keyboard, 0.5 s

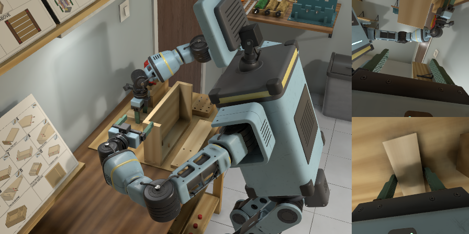R -160 1259 1767, 0 100 1, 39 0 92, 67. L -140 1001 1373, 40 1 92, -92 0 40, 99. Base. Camera 1281, 0 58 81, 100 0 0

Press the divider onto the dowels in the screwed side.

R> r49 x20 L> d1 r8 w9 i8 j18 x40
